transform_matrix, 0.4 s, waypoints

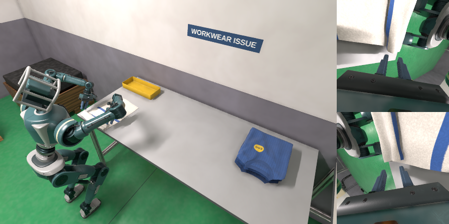R 353 -170 857, -59 0 -81, 81 0 -59, 36. L 351 155 852, -57 -1 -82, -82 0 57, 25. Base. Camera -273 -1182 1923, 62 43 -66, 58 -82 0
right matrix: 0.002 0.805 -0.593 0.353 1.000 -0.002 0.000 -0.170 -0.002 -0.593 -0.805 0.857; gripper: 0.036
left matrix: 0.006 -0.822 -0.569 0.351 -1.000 -0.003 -0.006 0.155 0.003 0.569 -0.822 0.852; gripper: 0.025
base: 0.000 0.000 0.000

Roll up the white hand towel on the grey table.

right matrix: 0.003 0.930 -0.367 0.348 1.000 -0.006 -0.006 -0.161 -0.008 -0.367 -0.930 0.873
left matrix: 0.005 -0.940 -0.341 0.345 -1.000 -0.003 -0.006 0.145 0.004 0.341 -0.940 0.870; gripper: 0.039
